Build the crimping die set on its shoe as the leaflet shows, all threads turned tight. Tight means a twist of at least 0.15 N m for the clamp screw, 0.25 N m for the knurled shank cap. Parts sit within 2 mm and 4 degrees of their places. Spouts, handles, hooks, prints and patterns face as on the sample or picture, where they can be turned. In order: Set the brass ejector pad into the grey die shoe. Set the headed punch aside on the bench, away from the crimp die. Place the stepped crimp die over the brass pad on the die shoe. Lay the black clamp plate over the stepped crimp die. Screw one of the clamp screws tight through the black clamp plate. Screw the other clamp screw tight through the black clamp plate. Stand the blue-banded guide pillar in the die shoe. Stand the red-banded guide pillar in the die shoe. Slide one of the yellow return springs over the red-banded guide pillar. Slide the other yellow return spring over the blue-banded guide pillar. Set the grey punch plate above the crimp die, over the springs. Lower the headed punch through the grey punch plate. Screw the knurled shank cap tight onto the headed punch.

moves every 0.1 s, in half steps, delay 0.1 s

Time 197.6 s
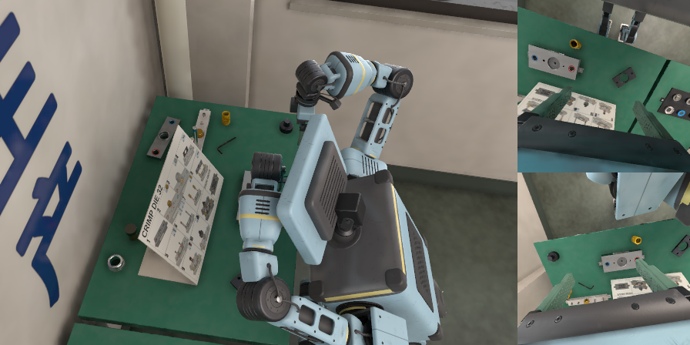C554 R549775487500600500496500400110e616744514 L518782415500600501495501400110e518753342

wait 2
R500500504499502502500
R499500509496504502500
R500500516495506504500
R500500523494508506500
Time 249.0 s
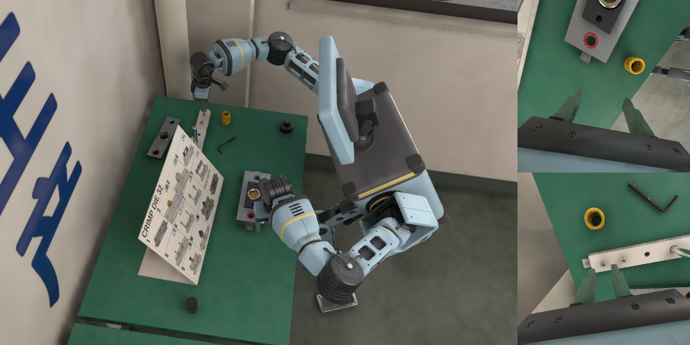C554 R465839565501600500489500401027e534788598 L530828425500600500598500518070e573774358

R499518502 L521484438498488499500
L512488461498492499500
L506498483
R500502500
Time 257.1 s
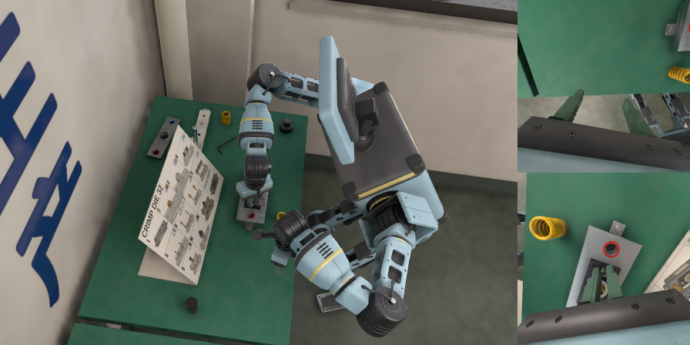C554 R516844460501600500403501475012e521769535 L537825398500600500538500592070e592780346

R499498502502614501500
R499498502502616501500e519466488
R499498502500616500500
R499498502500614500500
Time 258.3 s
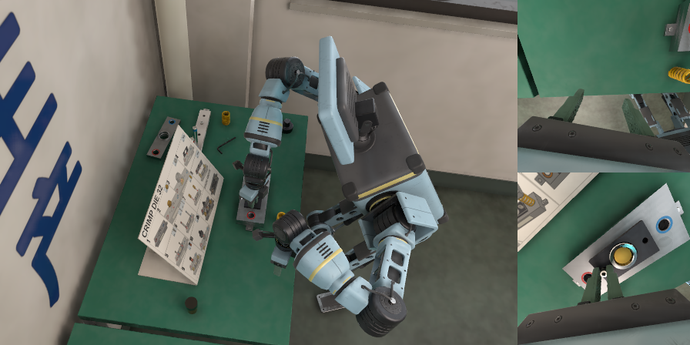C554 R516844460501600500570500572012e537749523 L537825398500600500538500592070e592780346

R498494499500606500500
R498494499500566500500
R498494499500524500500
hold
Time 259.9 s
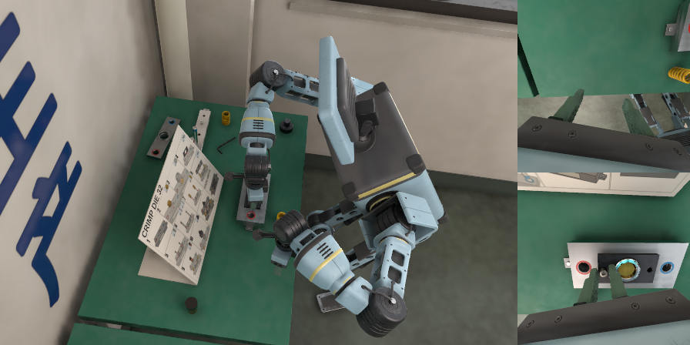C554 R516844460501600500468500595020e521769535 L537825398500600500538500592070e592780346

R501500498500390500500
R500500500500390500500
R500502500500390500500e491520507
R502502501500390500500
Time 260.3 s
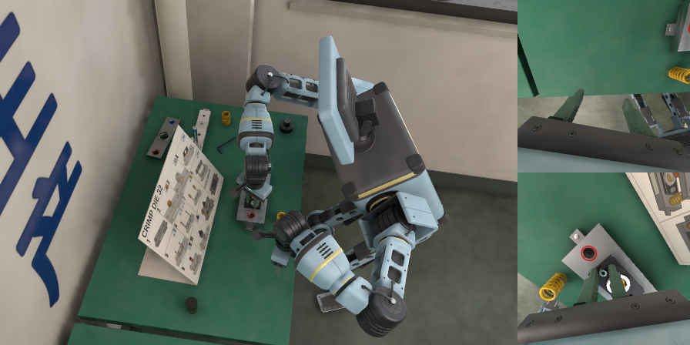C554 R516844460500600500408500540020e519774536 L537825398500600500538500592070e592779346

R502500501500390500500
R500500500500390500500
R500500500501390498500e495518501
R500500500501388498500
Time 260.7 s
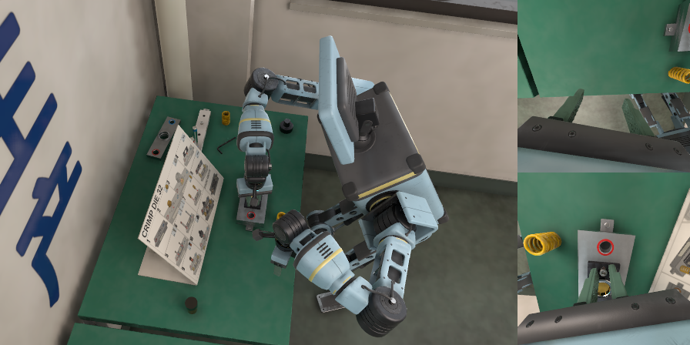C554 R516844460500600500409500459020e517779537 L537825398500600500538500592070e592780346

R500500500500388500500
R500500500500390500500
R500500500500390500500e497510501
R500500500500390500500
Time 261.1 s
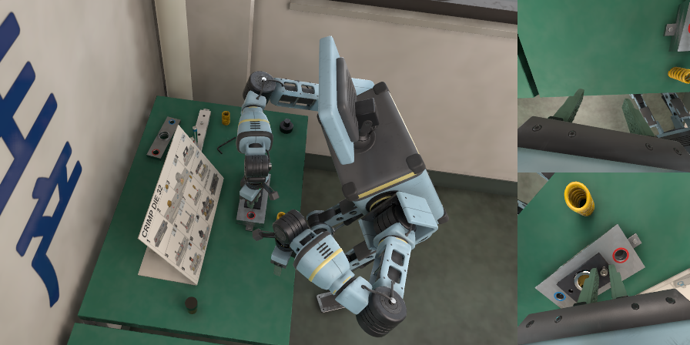C554 R516844460500600500469500405020e516783537 L537825398500600500538500592070e592779346

R500500500500390500500
R500502500501390498500
R500500500501390498500
R501500498500390500500e498510499
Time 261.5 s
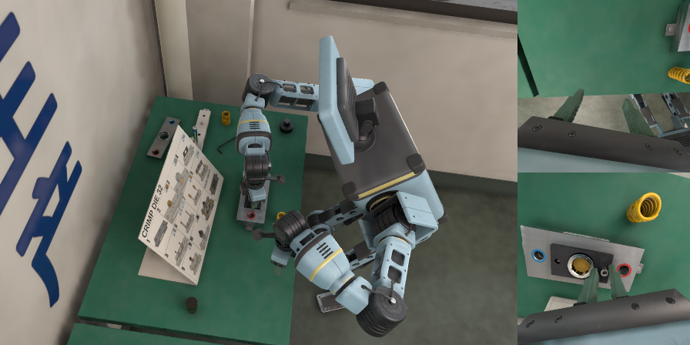C554 R516844460501600500549500413020e515787537 L537825398500600500538500592070e592779346

R500500500500398500500
R500500500500434500500
hold
hold
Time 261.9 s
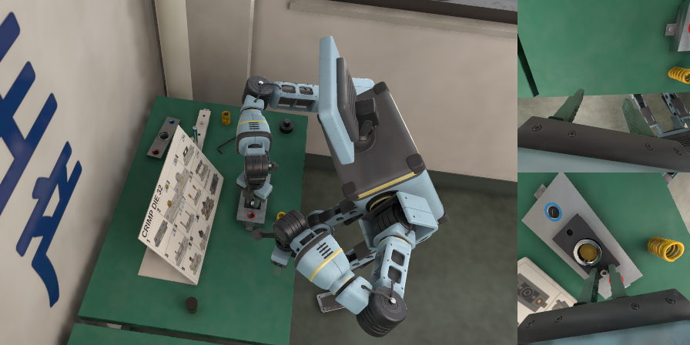C554 R516844460500600500585500447020e515788537 L537825398500600500538500592070e592779346

hold
R500500500500504500480
R500500500500514500500
R500500500500550500500
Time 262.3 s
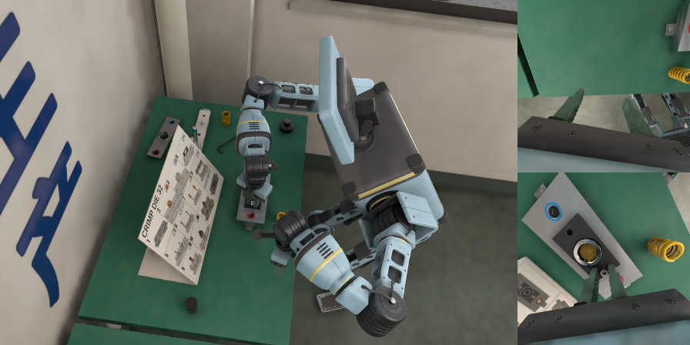C554 R516844460501600500582500443012e515788537 L537825398500600500538500592070e592779346

R499500502500588500500e503486499
R499500502500608500500
R499500502502610501500
R499500502502610501500
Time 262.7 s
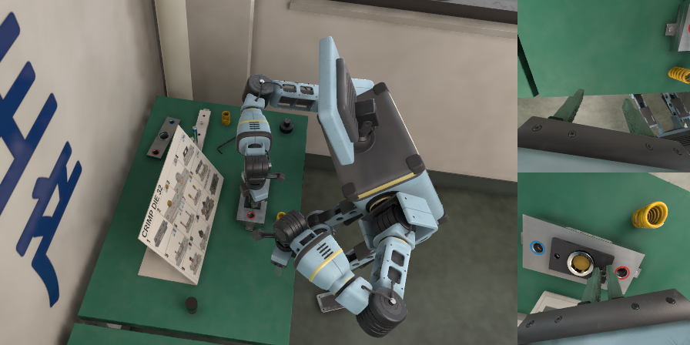C554 R516844460501600500523500403012e515785537 L537825398500600500538500592070e592780346

R499500502500610500500e504480500
R499500502500610500500
R499500502502610501500
R499500502502612501500
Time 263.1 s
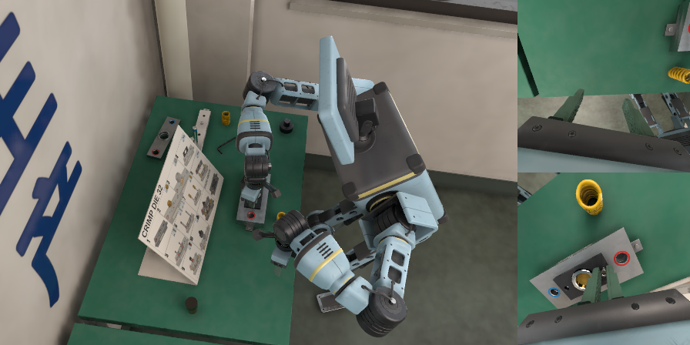C554 R516844460501600500444500417011e516782537 L537825398500600500538500592070e592780346

R499500502500610500500e505480499
R499500502500610500500
R499500502502610501500
R499500502502610501500e510472492
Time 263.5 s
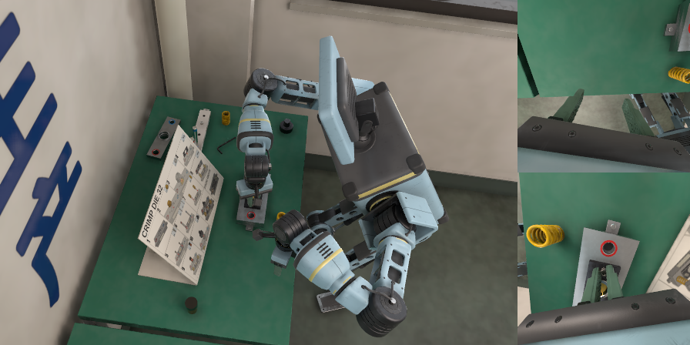C554 R516844460500600500401500485011e517778537 L537825398500600500538500592070e592780346

R499500502500610500500
R499500502500610500500
R499500502500610500500
R500500500500610500500e511474493
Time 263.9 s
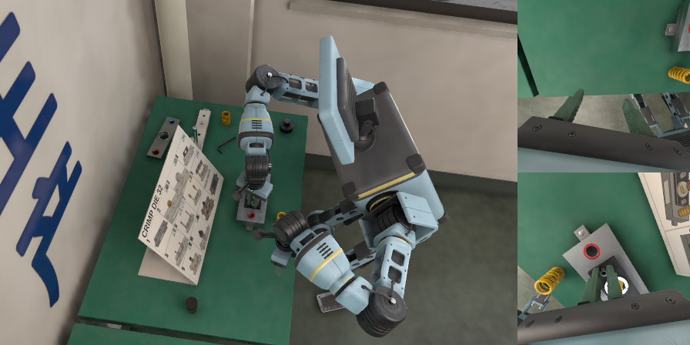C554 R516844460500600500422501563011e519773536 L537825398500600500538500592070e592779346

R500498500500610500500
R500498500500612500500
R500498500500610500500
R500498500500610500500e516468489
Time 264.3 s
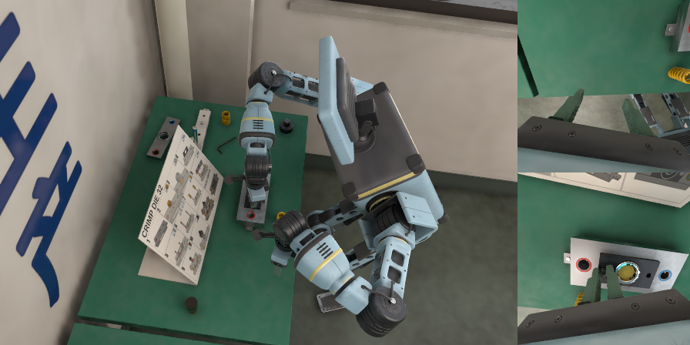C554 R516844460500600500494500600011e522768534 L537825398500600500538500592070e592780346

R500498500500610500500
R500498500500610500500
R500498500500610500500
R500498500500610500500e525466482
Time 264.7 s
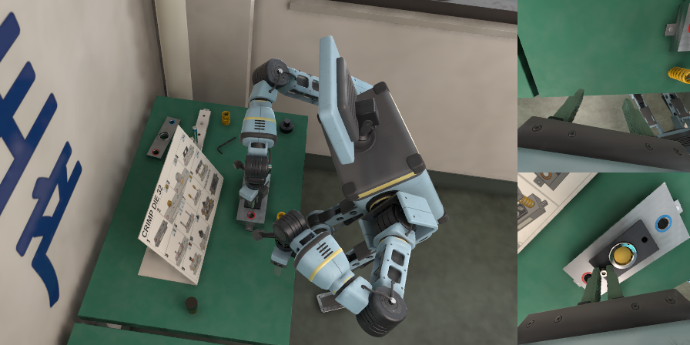C554 R516844460500600500570500571011e525761532 L537825398500600500538500592070e592779346

R500498500500602500500
R498498499500564500500
hold
hold
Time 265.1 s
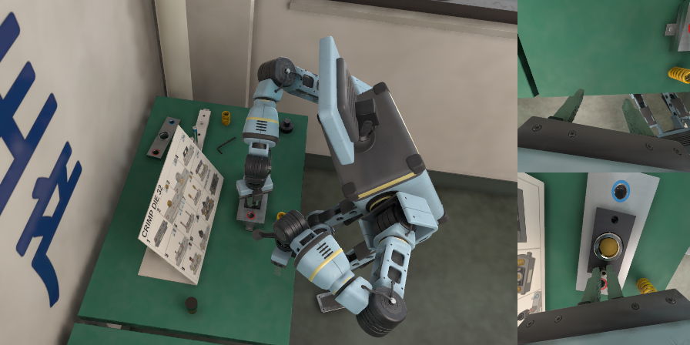C554 R516844460501600500595499530011e529757529 L537825398500600500538500592070e592780346

R498498499500500500500
hold
R498498499500498500510
R498498499500496500508
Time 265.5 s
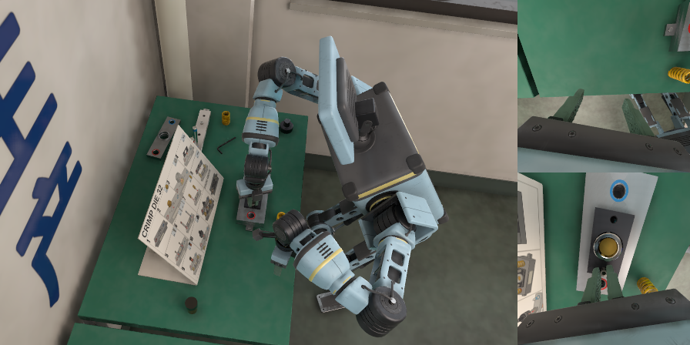C554 R516844460501600500596499529011e529757529 L537825398500600500538500592070e592780346

R498498499500486500500
R502500501500446500500e482524515
R502502501500406500500e467546524
R500502500500388500500
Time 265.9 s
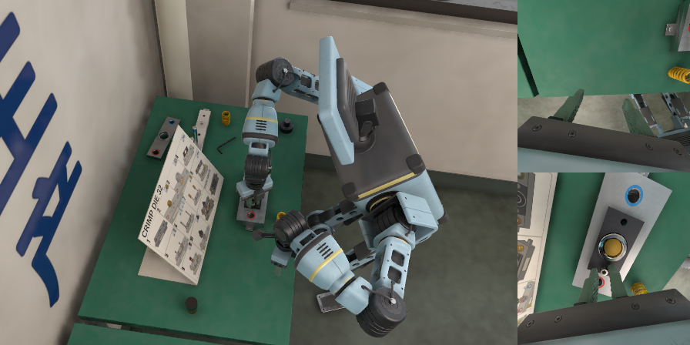C554 R516844460500600500577500563019e525762532 L537825398500600500538500592070e592780346

R500500500500386500500
R500500500500386500500
R500500500500384500500
R500502500500384500500
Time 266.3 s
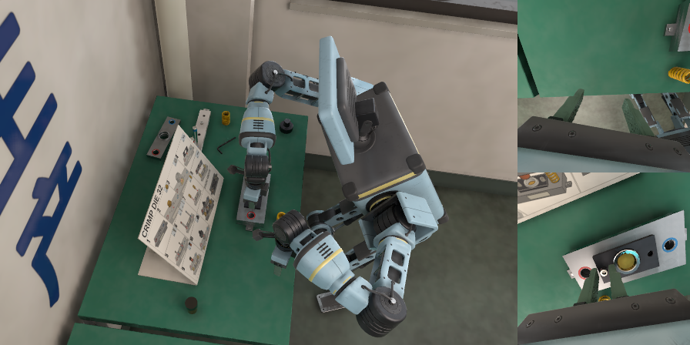C554 R516844460500600500502500600019e521769535 L537825398500600500538500592070e592780346

R500502500500386500500e490524505
R500500500500384500500
R500500500500384500500
R500500500500386500500
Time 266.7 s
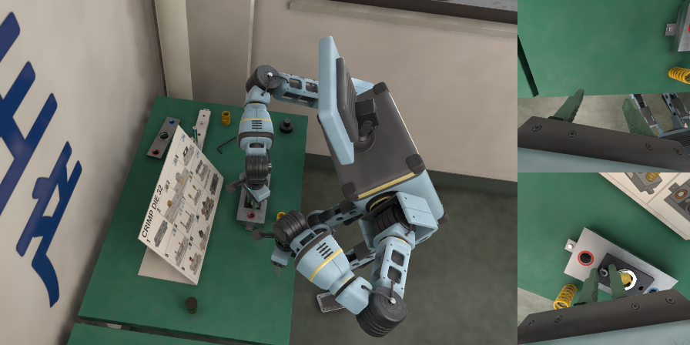C554 R516844460500600500425500566019e518775536 L537825398500600500538500592070e592780346

R500500500500386500500e493518503
R500500500500384500500
R500500500500384500500
R499502502500386500500
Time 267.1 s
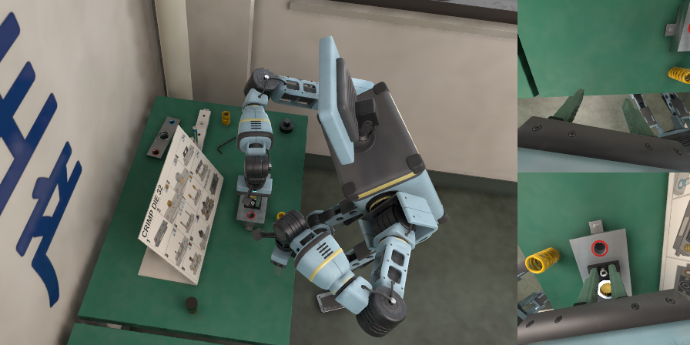C554 R516844460500600500401500485019e517780537 L537825398500600500538500592070e592780346

R500500500500386500500e496514502
R500500500500384500500
R501498498500384500500
R500500500500384500500
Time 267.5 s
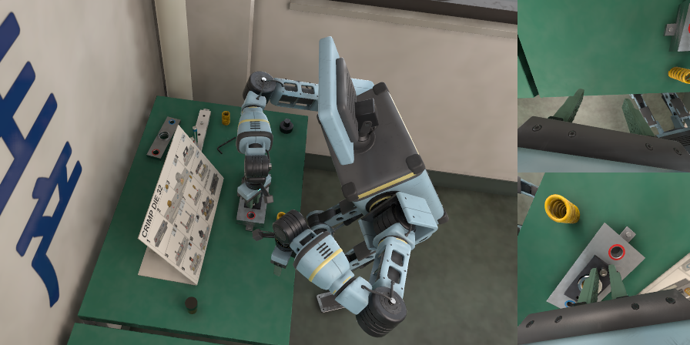C554 R516844460500600500447500415019e516784537 L537825398500600500538500592070e592780346

R500502500500384500500e497512501
R502502501501386498500
R502500501500386500500
R500500500500384500500
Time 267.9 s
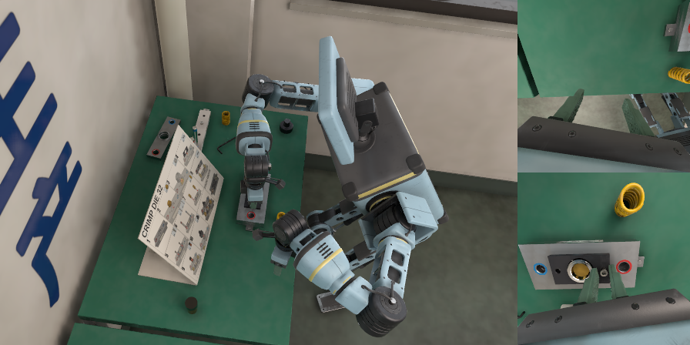C554 R516844460501600500530500405019e515787538 L537825398500600500538500592070e592780346

R500500500500384500500
R500500500500384500500e498510499
R500500500500392500500
R500500500500434500500
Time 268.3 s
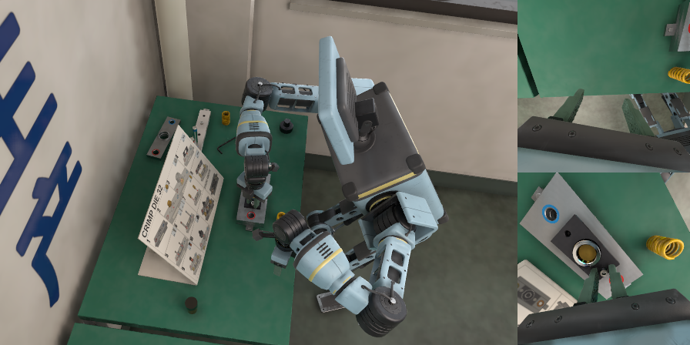C554 R516844460501600500592499460019e515790538 L537825398500600500538500592070e592780346

R500500500500478500500
R500500500
R500500500500500500500
hold
R500500500500500500481
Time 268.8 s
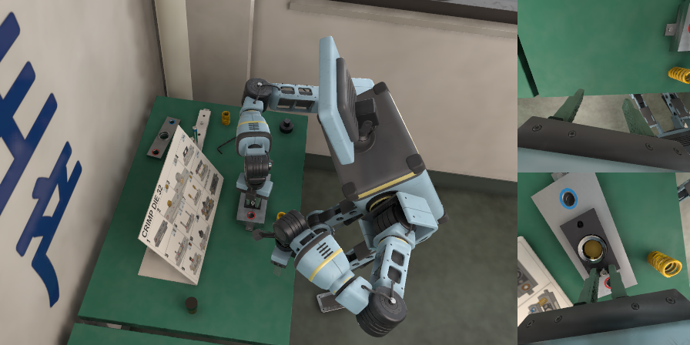C554 R516844460501600500595499470019e514790538 L537825398500600500538500592070e592780346

R500500500500504500500
R500500500500514500500
R500500500500552500500
R500500500502592501500e503486499
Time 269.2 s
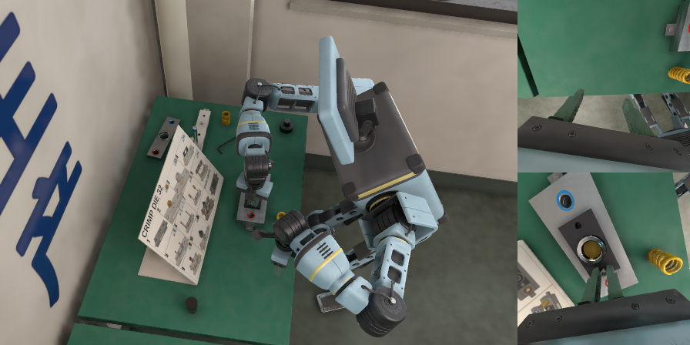C554 R516844460501600500588499453012e514790538 L537825398500600500538500592070e592780346

R500500500502612501500
R500500500500616500500
R498500499500616500500e503482502
R498500499500614500500
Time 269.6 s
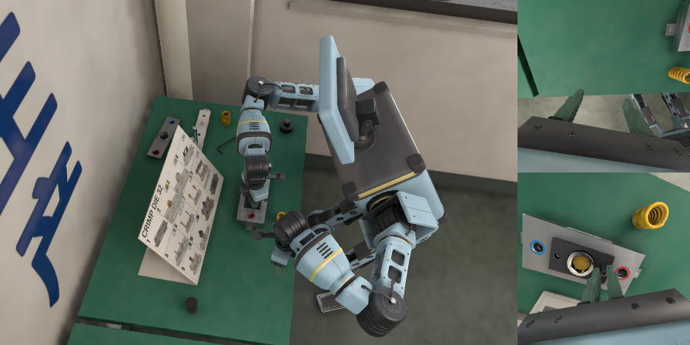C554 R516844460501600500523500403012e515787537 L537826398500600500538500592070e592779346

R498500499500614500500
R498500499502616501500
R498500499502616501500e505478499
R498500499500614500500
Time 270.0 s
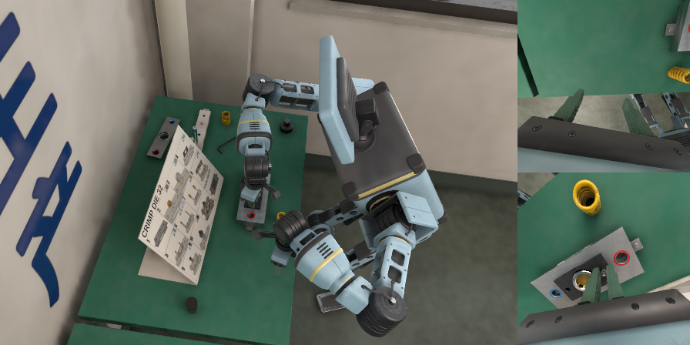C554 R516844460501600500441501419012e516783537 L537825398500600500538500592070e592780346

R500500500499616502500
R500500500499616502500
R500498500500614500500e507478497
R500498500500614500500
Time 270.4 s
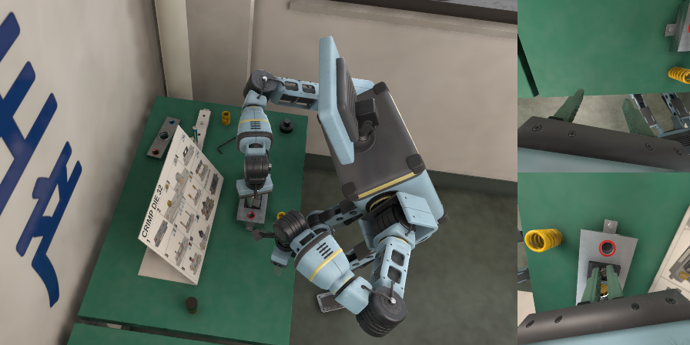C554 R516844460501600500400501493012e517780537 L537825398500600500538500592070e592780346

R500498500500616500500
R500498500500614500500e509474493
R500498500500614500500
R500498500500616500500
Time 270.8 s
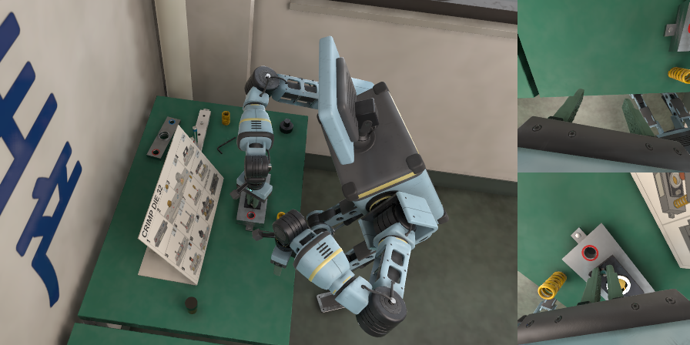C554 R516844460501600500430501571012e519774536 L537825398500600500538500592070e592779346

R500498500500616500500
R500498500500616500500e513470489
R500498500500614500500
R500498500500614500500
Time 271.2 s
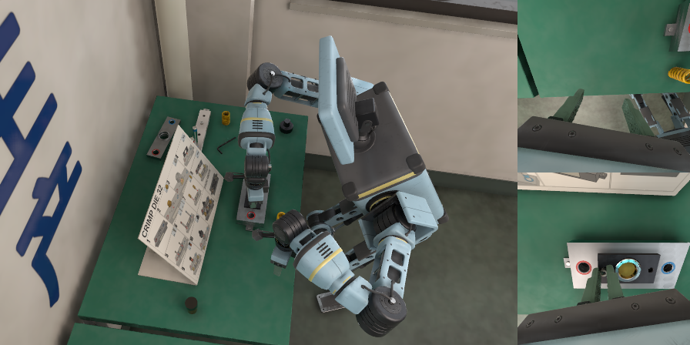C554 R516844460500600500509500600012e521769535 L537825398500600500538500592070e592780346

R500498500500614500500
R499498497500616500500
R499496497500616500500e521466485
R499496497500608500500
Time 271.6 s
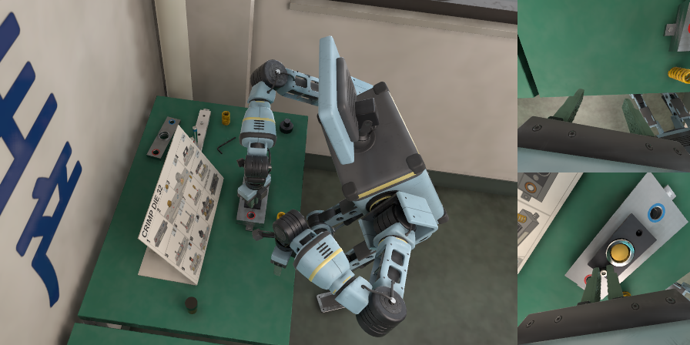C554 R516844460500600500582500557012e524763532 L537825398500600500538500592070e592780346

R499496497500566500500
R499496497500524500500
hold
hold
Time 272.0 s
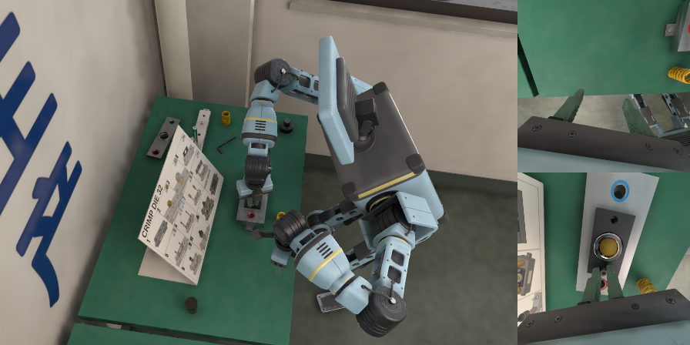C554 R516844460501600501595499530012e526760531 L537825398500600500538500592070e592780346

R499496497500494500510
R499496497500484500507
R500500500500446500500
R499502502498406499500
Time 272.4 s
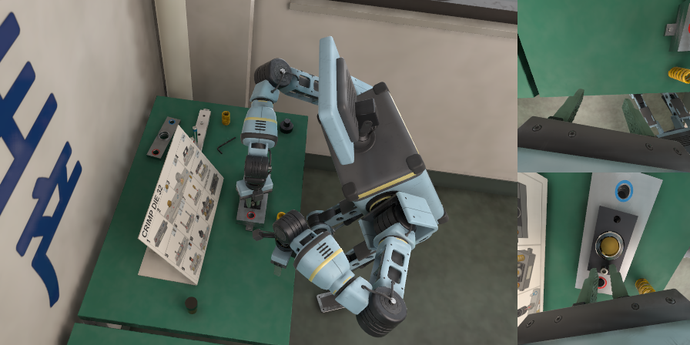C554 R516844460500600500588500547019e525762531 L537825398500600500538500592070e592780346

R499502502500388500500
R500500500500384500500
R500500500500384500500e486526508
R500500500500384500500
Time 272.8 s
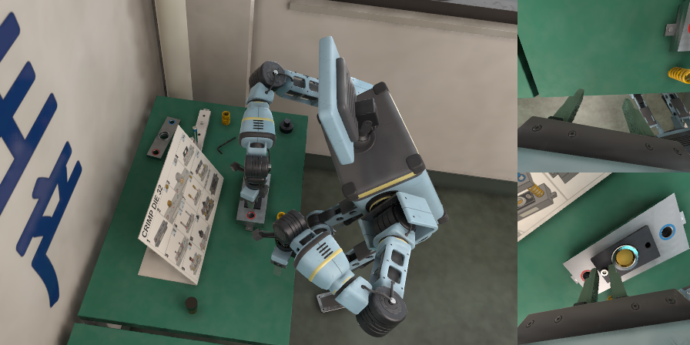C554 R516844460501600500522500598019e521768534 L537825398500600500538500592070e592780346

R502500501500384500500
R502502501500384500500
R500502500500384500500e492520502
R500500500500384500500
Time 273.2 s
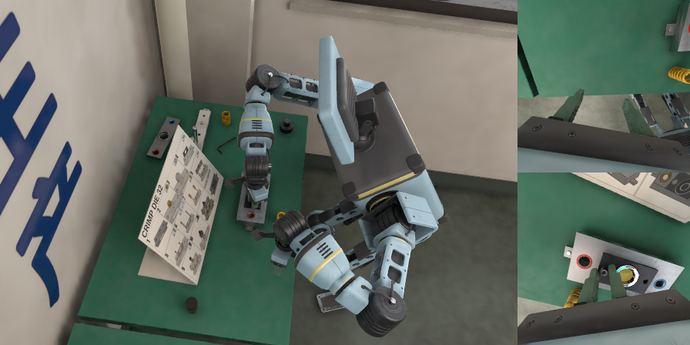C554 R516844460501600500439500579019e519774536 L537825398500600500538500592070e592779346

R500500500500384500500
R500500500500384500500
R500500500500384500500
R500500500500384500500
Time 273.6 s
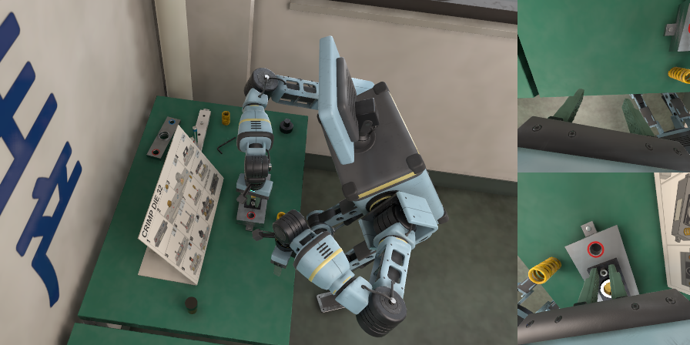C554 R516844460500600500400500504019e517779537 L537825398500600500538500592070e592779346

R500500500500384500500e496516500
R500502500500384500500
R500500500500384500500
R500500500500384500500
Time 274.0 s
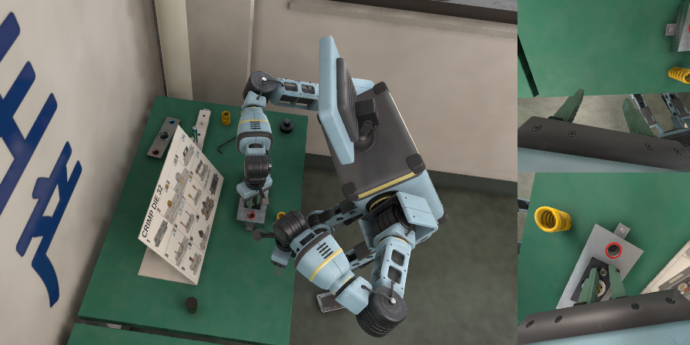C554 R516844460500600500433500426019e516784537 L537825398500600500538500592070e592780346

R500500500500384500500e497512501
R500500500501384498500
R500500500500384500500
R500500500500384500500
